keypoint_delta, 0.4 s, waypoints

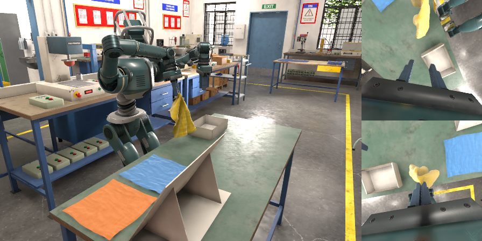R -18 305 1305, 24 96 -14, -53 1 -85, 2. L 124 282 1352, 0 100 0, -23 0 97, 40. Base. Camera 621, 0 33 94, 100 -1 0

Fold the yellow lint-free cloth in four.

R501500502502500502497500494 L500500502501499500501499500 B500478500
